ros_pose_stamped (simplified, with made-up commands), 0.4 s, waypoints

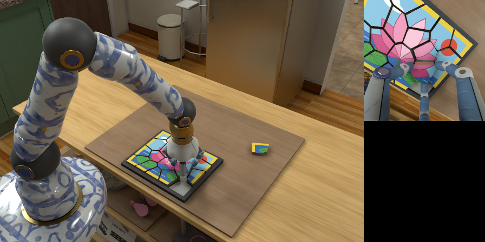R 368 -223 47, 16 10 -98, 10 -99 -9, 51, tips 0 -33 146, 29 16 147, -29 17 146. Base. Camera -230 -684 828, 62 48 -62, 60 -80 -2
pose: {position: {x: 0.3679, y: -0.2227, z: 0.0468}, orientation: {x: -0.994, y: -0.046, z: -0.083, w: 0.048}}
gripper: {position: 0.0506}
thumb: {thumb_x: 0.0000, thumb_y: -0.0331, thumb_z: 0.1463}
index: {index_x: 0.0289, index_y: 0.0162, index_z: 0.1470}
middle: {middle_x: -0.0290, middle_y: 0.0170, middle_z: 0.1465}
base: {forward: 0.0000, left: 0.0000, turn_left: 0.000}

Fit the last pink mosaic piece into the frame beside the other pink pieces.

pose: {position: {x: 0.3673, y: -0.2233, z: 0.0406}, orientation: {x: -0.994, y: -0.046, z: -0.083, w: 0.047}}
gripper: {position: 0.0359}
thumb: {thumb_x: 0.0000, thumb_y: -0.0252, thumb_z: 0.1439}
index: {index_x: 0.0165, index_y: 0.0090, index_z: 0.1430}
middle: {middle_x: -0.0183, middle_y: 0.0107, middle_z: 0.1433}
